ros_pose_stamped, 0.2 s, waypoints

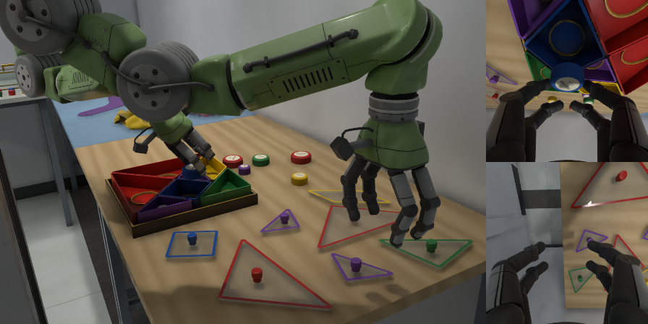R 410 -454 136, 0 0 -100, 0 100 0, 64, tips 18 -40 147, 18 40 147, -18 40 147, -18 -40 147. L 314 4 100, 54 6 -84, -11 99 0, 45, tips 18 30 146, 18 -31 146, -18 -12 142, -18 13 143. Base. Camera 2 -852 444, 41 84 -36, 89 -45 -5
right_pose: {position: {x: 0.4100, y: -0.4539, z: 0.1359}, orientation: {x: 0.000, y: -1.000, z: -0.001, w: 0.001}}
right_gripper: {position: 0.0641}
right_thumb: {thumb_x: 0.0184, thumb_y: -0.0403, thumb_z: 0.1466}
right_index: {index_x: 0.0184, index_y: 0.0397, index_z: 0.1469}
right_middle: {middle_x: -0.0184, middle_y: 0.0397, middle_z: 0.1469}
right_ring: {ring_x: -0.0184, ring_y: -0.0401, ring_z: 0.1468}
left_pose: {position: {x: 0.3141, y: 0.0040, z: 0.0999}, orientation: {x: -0.053, y: 0.958, z: 0.015, w: 0.282}}
left_gripper: {position: 0.0452}
left_thumb: {thumb_x: 0.0183, thumb_y: 0.0305, thumb_z: 0.1465}
left_index: {index_x: 0.0184, index_y: -0.0308, index_z: 0.1463}
left_middle: {middle_x: -0.0184, middle_y: -0.0123, middle_z: 0.1424}
left_ring: {ring_x: -0.0184, ring_y: 0.0135, ring_z: 0.1427}
base: {forward: 0.0000, left: 0.0000, turn_left: 0.000}

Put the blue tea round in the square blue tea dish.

right_pose: {position: {x: 0.4104, y: -0.4545, z: 0.1355}, orientation: {x: 0.000, y: -1.000, z: 0.000, w: 0.001}}
right_gripper: {position: 0.0649}
right_thumb: {thumb_x: 0.0184, thumb_y: -0.0408, thumb_z: 0.1457}
right_index: {index_x: 0.0184, index_y: 0.0399, index_z: 0.1468}
right_middle: {middle_x: -0.0184, middle_y: 0.0399, middle_z: 0.1468}
right_ring: {ring_x: -0.0184, ring_y: -0.0404, ring_z: 0.1468}
left_pose: {position: {x: 0.2907, y: -0.0020, z: 0.0859}, orientation: {x: -0.019, y: 0.958, z: 0.006, w: 0.286}}
left_gripper: {position: 0.0310}
left_thumb: {thumb_x: 0.0183, thumb_y: 0.0195, thumb_z: 0.1445}
left_index: {index_x: 0.0184, index_y: -0.0148, index_z: 0.1433}
left_middle: {middle_x: -0.0184, middle_y: -0.0143, middle_z: 0.1434}
left_ring: {ring_x: -0.0184, ring_y: 0.0155, ring_z: 0.1437}
base: {forward: 0.0004, left: 0.0001, turn_left: 0.000}
